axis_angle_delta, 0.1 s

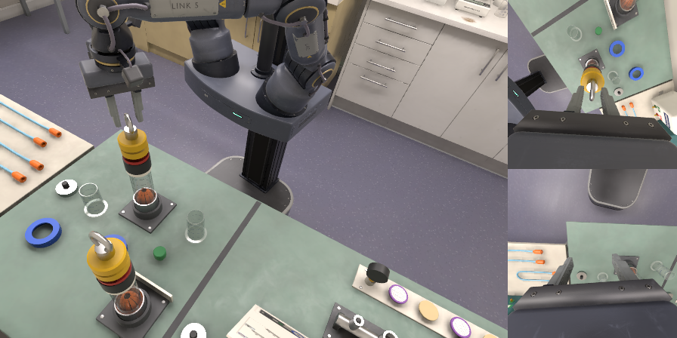R 443 -130 242, -1 0 -100, -29 96 0, 74. L 558 71 331, 0 0 -100, 93 -38 0, 32. Camera 824 531 762, -58 -34 -74, -61 78 12

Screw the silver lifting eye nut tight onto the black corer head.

right position: 0.0 0.0 0.0; rotation: -0.99 0.14 -0.09 0.1
left position: -1.8 1.4 3.7
